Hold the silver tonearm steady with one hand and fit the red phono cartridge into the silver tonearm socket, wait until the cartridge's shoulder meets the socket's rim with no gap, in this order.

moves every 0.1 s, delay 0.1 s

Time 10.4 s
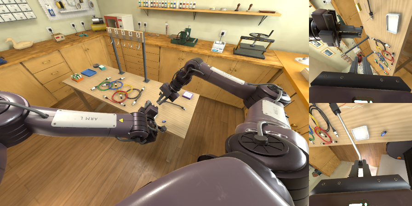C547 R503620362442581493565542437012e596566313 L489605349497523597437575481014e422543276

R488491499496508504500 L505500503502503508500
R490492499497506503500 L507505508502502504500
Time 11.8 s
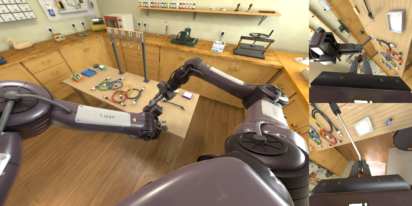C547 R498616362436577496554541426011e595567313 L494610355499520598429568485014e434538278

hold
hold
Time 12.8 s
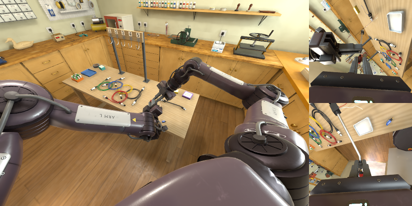C547 R498616362436577496554541426011e595567313 L494610355499520598428568485014e434538278

L502502502
L502502501
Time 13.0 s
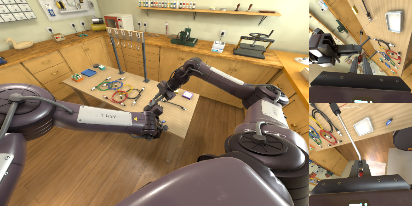C547 R498616362437577496554541426011e595567313 L494610356497522597428567483014e434540279

L502501500
L502501500
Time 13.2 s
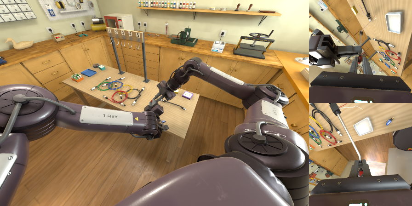C547 R498616362436577496554540426011e595567313 L495611356497522597428567483014e435541279

L500500500
L499499500
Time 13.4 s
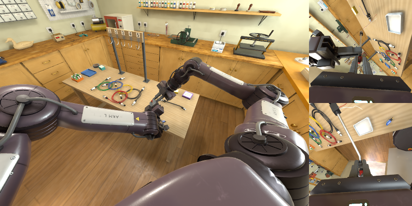C547 R498617362437577496554540426011e595567313 L495612357497522598428567483014e436541279

L499500500
L500501499
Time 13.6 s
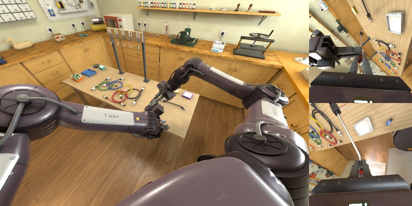C547 R498617362437577496554541426012e595567313 L495612357498522598428567483014e436541279

L501501500
L502502502
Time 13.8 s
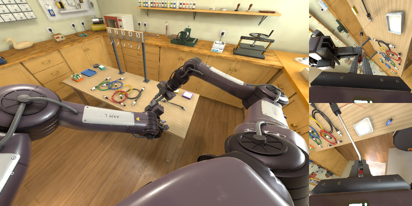C547 R498617362437577496554540426012e595567313 L495612357497522598428567483014e436541279

R499497496 L502503502
R497496495 L501502502
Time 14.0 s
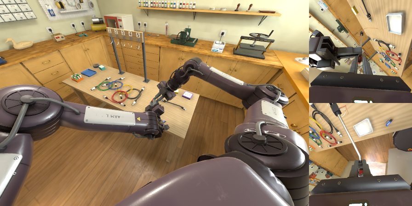C547 R498617363437578496554540426012e595567313 L496612357497522598428567483014e437541279

R496495494 L501503502
R496494493 L502503503
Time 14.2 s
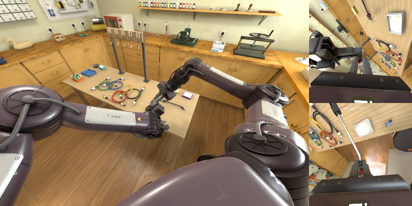C547 R498617363437578497554540426011e595567313 L496612357497521598428567483014e437542279

R495493493 L502504504
R495493492 L502504504
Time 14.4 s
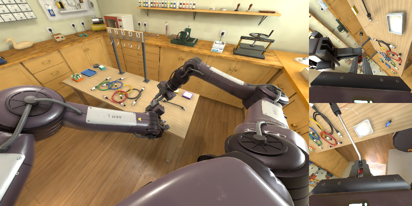C547 R498617363438578497554540426011e595567313 L496612358497521598428567483014e438542280

R495493492 L502505504
R495493492
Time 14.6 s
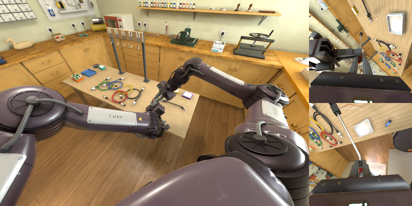C547 R498617362438578498554540426011e595567313 L496613358497521598428567483014e438542280

hold
L501504503
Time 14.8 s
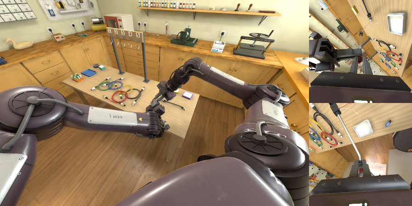C547 R498617362438579498554540426011e596566313 L496613358497521598428567484014e438542280

R494493492
hold
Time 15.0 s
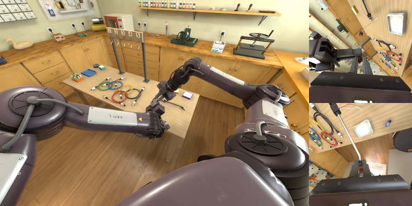C547 R498617362438579498554540426011e596566313 L496613358497521598428567484014e438542280

hold
hold
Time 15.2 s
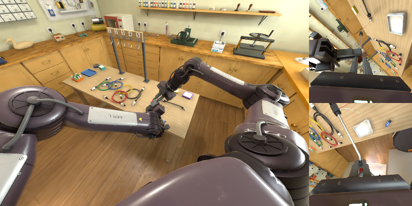C547 R498617362438579498554540426011e596566313 L496613358497521598428567483014e438542280

hold
hold
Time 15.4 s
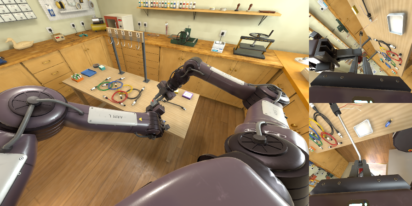C547 R498617362438579498554540426011e596566313 L496613358497521598428567483014e438542280

R495494493 L500503501
R496495494 L499501500
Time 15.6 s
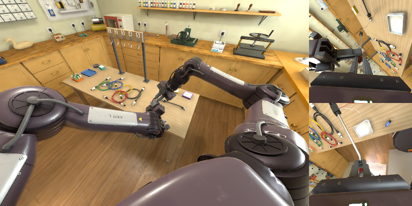C547 R498617362438579498554540426011e596566313 L496613358497521598428567483014e438542280

R497497496 L498499499
R499498498 L498498497
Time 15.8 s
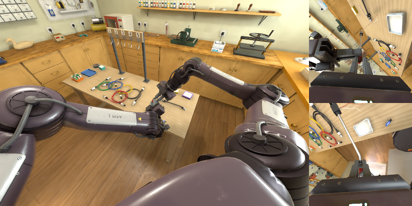C547 R498617362437578497554540426011e595567313 L496613358497521598428567483014e438542280

L498498497
L498497496
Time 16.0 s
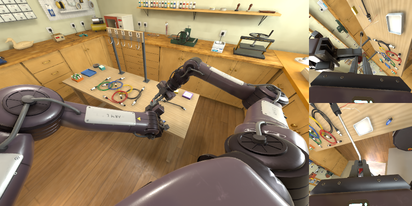C547 R498616362437577496554540426011e595567313 L496612358497522597428567483014e437542279

hold
hold
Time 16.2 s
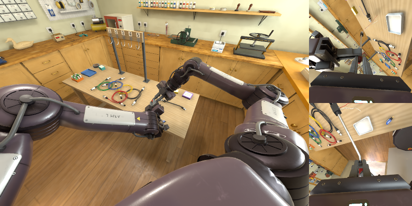C547 R497616362436577495554540426011e595567313 L495612357497522597428567483014e437541279

hold
hold
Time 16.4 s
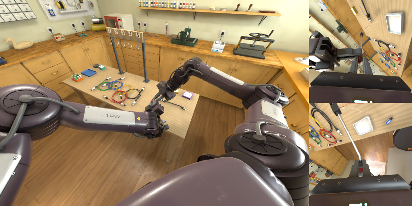C547 R497616362436577495554540427011e595567313 L495612357497522597428567483014e437541279

hold
hold
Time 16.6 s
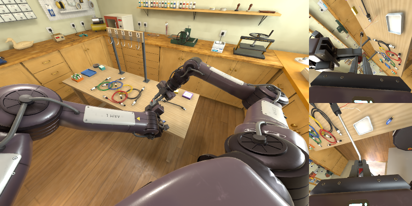C547 R497616362436577495554540427011e595567313 L495612357497522597428567483014e437541279

hold
L500499498
L501500499500500500510
R501500500 L500500499500500500508
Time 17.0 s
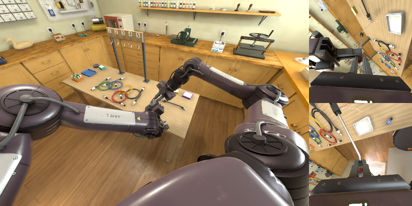C547 R497616362436577495554541426011e595567313 L496612358497522597428567483014e437541279

hold
hold
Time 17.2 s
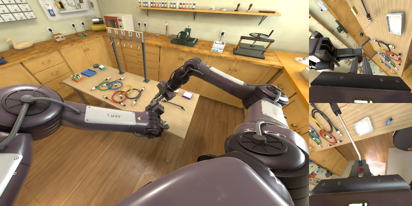C547 R498616362437577496554540426011e595567313 L496612358497522597427567483021e437541279

hold
L499498496
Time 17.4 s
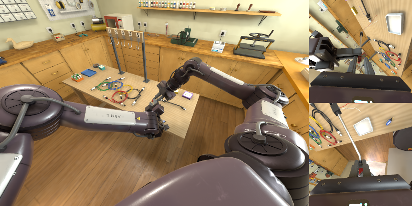C547 R498616362436577496554541426011e595567313 L495612358497522597427567483022e437541279

L498496492
L497492486
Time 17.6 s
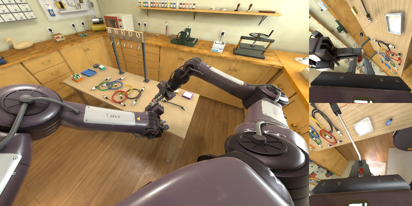C547 R498616362436577496554541426011e595567313 L495612357497522597427567483022e437541279

R500499498 L496490482500500499512
R502501498501498499500 L495489482500499497500
